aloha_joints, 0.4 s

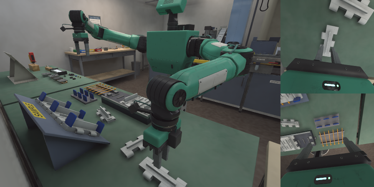R joints 114 56 -96 97 -75 102 -138, 577 -342 308, 0 0 -100, 0 -100 0, 110. L joints 87 37 -92 50 -89 85 -76, 769 405 81, -1 -1 -100, -100 0 1, 26. Torso joints 604. Base. Camera 1035 562 409, -69 -62 -38, -66 75 0
[1.513, 0.643, -1.608, 0.880, -1.555, 1.486, -1.332, 0.24, 1.989, 0.977, -1.682, 1.700, -1.309, 1.772, -2.404, 1.00, 0.604, 0.000, 0.000, 0.000]

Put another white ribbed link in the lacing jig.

[1.497, 0.637, -1.610, 0.871, -1.562, 1.466, -1.338, 0.24, 1.989, 0.977, -1.682, 1.700, -1.309, 1.772, -2.404, 1.00, 0.604, 0.000, 0.000, 0.000]
